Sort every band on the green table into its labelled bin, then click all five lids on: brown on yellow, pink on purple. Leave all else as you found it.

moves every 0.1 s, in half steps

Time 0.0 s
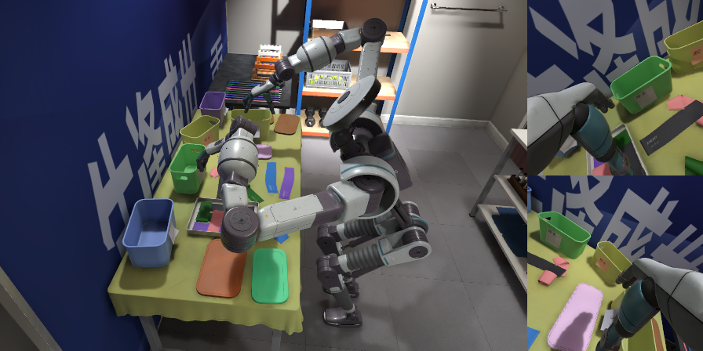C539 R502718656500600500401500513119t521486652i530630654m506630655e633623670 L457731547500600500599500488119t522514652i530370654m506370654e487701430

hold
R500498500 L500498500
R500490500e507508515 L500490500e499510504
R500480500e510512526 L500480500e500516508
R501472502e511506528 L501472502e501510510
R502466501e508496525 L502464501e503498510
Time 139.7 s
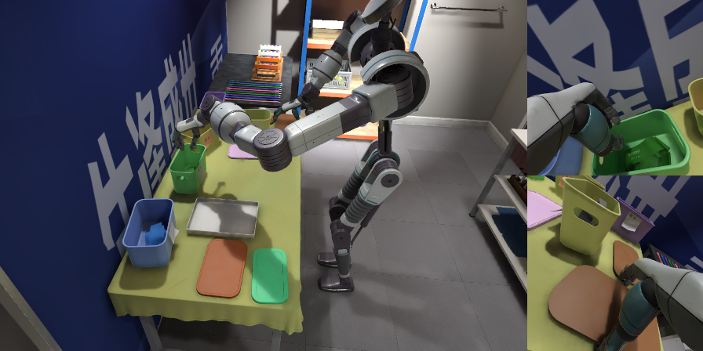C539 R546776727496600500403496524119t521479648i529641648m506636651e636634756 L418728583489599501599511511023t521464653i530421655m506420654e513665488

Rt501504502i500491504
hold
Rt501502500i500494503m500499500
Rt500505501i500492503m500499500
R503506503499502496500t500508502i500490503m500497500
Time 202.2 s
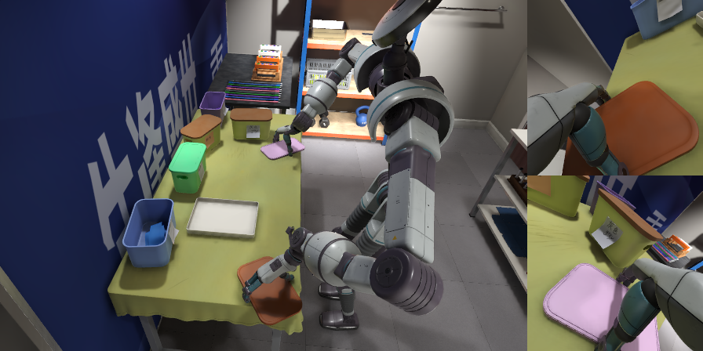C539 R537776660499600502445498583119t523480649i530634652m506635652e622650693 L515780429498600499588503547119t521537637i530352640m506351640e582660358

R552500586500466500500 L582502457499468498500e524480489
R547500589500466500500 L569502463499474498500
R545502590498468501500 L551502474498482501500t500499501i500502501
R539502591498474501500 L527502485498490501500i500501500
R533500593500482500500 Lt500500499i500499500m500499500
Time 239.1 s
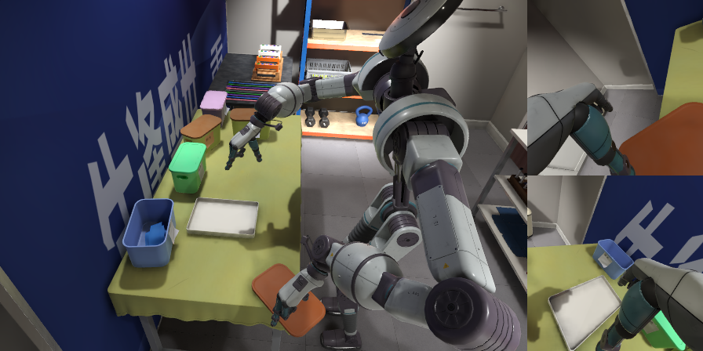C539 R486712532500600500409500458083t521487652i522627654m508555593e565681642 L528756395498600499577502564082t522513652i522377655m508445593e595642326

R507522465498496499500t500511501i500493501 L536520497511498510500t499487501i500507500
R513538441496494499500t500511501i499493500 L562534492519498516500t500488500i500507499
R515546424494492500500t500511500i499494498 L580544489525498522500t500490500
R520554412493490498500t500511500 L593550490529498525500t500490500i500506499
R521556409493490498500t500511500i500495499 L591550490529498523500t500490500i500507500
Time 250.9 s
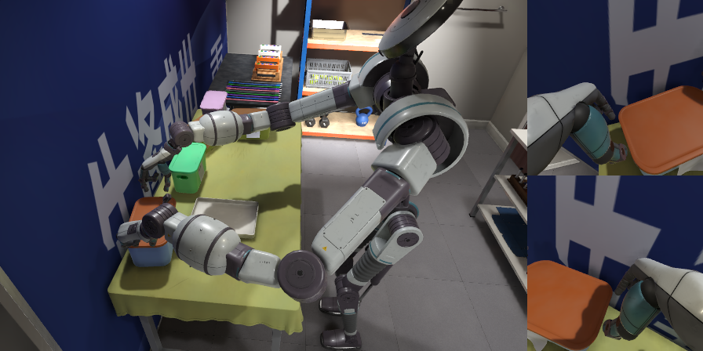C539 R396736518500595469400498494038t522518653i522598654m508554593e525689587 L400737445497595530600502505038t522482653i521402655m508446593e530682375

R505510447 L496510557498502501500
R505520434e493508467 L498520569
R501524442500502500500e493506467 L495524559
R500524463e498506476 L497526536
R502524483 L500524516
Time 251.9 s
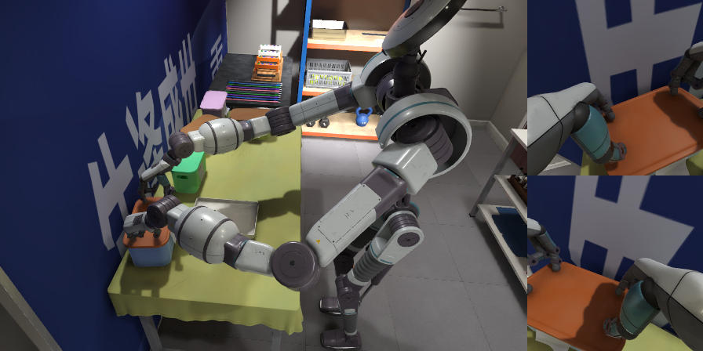C539 R397740505501595469400499494035t521521653i522598654m508554593e523690579 L400742458498595530600501504035t521479652i521402655m508446593e525686385

R496496507 L496496493t501505501
R492486531t501494501 L496486470t500506501
R492482556t500494501 L500480444t499506501e520482459
R496488569t498496501 L502486431e524480458
R499502560t499500500 L505502441t499499500e521488470
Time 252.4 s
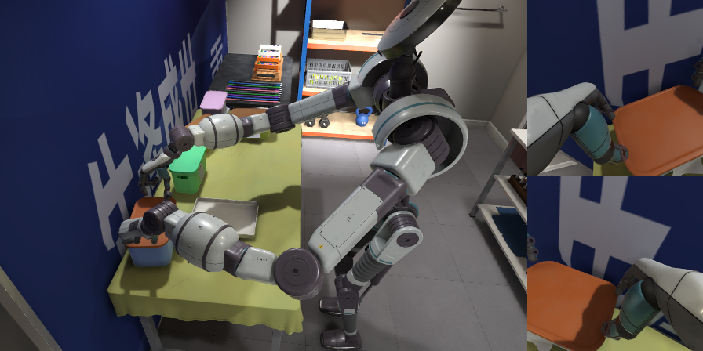C539 R396738516499595469400497494041t522515654i522598654m508554593e525690585 L399739448497595530600502504041t522485654i521402655m508446593e528683378

R502532537t499502499 L505534464
R499548513 L499548488t500497500
R497540490 L496536509
R499522480t500501500 L497520519
R502504483 L500504516
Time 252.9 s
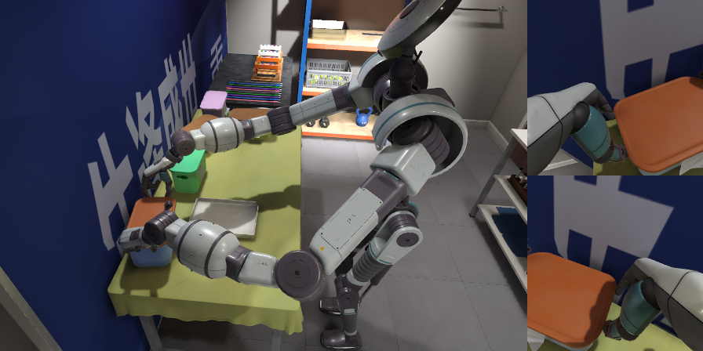C539 R395745517499595469400497494038t520517653i521598654m508554593e526693585 L399746446497595530600502504038t520483654i521402655m508446593e530686378

R505496488 L503498512
R504484491 L503486510t502500500
R502474491 L501476510
R499478490 L500478508t503500499i501501500
R502492491t503500500
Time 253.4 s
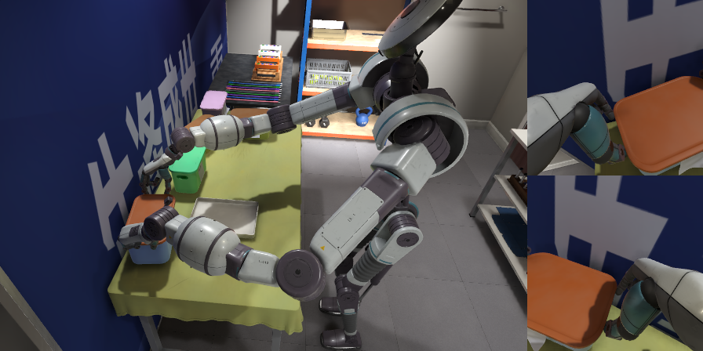C539 R396741517499595469400497495038t519518653i521598654m508554593e526692586 L399743446496596529600502505038t519482653i521401655m508446593e529685378

R504502491t504500501 Lt504500500
Lt504500500
hold
Rt505501500 L501498510t504500500
Ri501500501 Lt505500500
R502510491 L501508510i502501500
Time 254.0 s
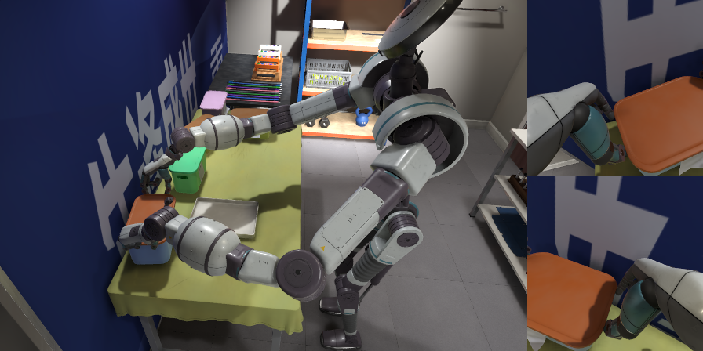C539 R396741517499595469400497495038t520518653i521599655m508554593e526692586 L400743446496596529600502505038t520482653i521401655m508446593e529685378

R502520491t505500500 L501518510
R502524491t506500500i502499500 L502524508t505499501
R502518493e499500498 L502518506
R500506500t506500500i502499500 L502508499
R502502508 L502502493
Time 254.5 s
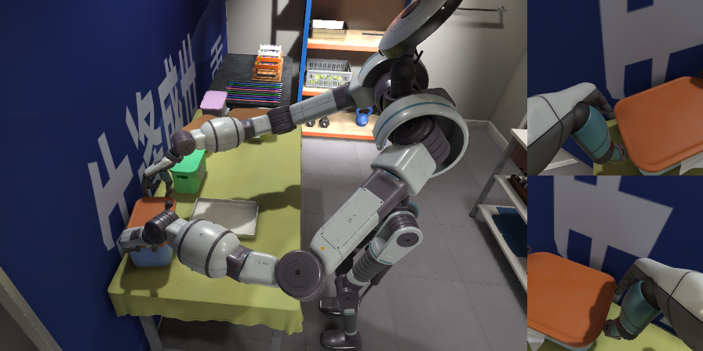C539 R396745518499595469400497494038t522518653i522598655m508554593e526692586 L400746446497595530600502504038t522482653i522402655m508446593e530686378

R501500510i501499500 L503500489t504499500i501501500
R499490511 L501490489
R498470509t501500500i499500499 L500470492t499500500i499500500
R502450508t498499500i499502500 L500450494t497502500i499498500
R508432508t496495500i499506500 L508432492t497506500i499495500e502470475
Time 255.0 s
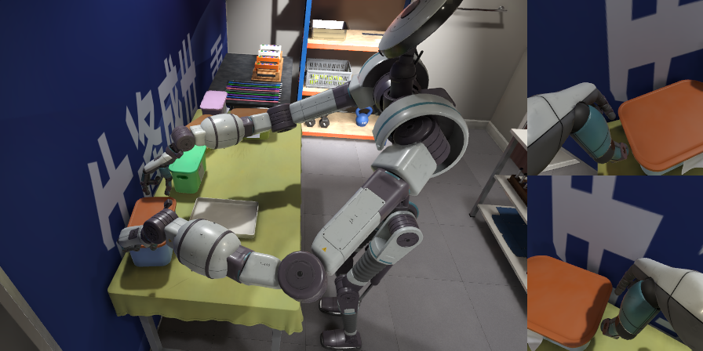C539 R396740520499595469400497494038t525518653i522598654m508554593e526690588 L400741444497595530600502504037t524482654i522402655m508446593e530684376

R517422510t496492500i499509500 L517422487t497509500i499492500e507464465
R539424513t497489500i499510500 L538422480t499511500i500490500
R562430517t499489500i500510500 L559432472t499511500i500489500
R586446521i500507500 L582448466
R597456522e552510579 L594460463
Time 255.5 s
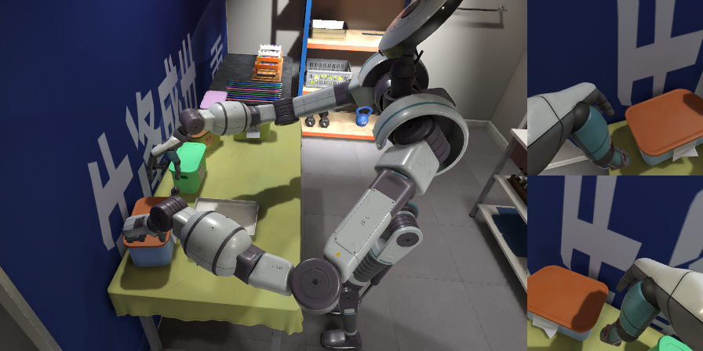C539 R408722524499595469400497495058t521505653i521612655m508554593e532689601 L411723438496596529600503504058t521496654i521388655m508446593e538676363

R601474521t500498500e557510576 L598472464
R596486518e557510566 L593488467
R576496513 L574494474
R554500508 L551500482
R528504505 L527504491
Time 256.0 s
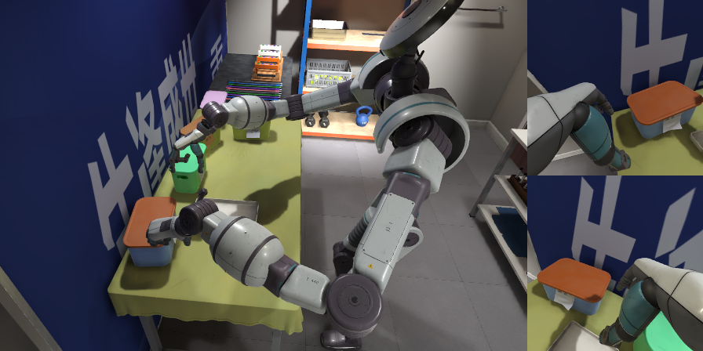C539 R429717528498595469400496495061t521502653i521613655m508554593e545692616 L432719431496595529600503504060t521497654i521387655m508446593e554670348

R509504502
hold
hold
hold
hold
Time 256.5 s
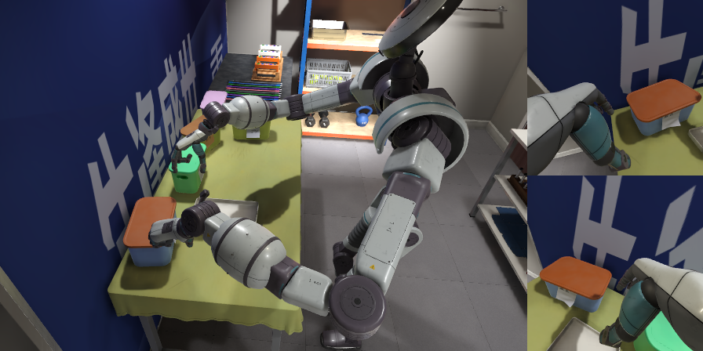C539 R430718528499595469400497494061t521502653i521613655m508554593e545692617 L433719430497595530600502504060t521497654i521387655m508446593e554670347

hold
hold
hold
hold
hold
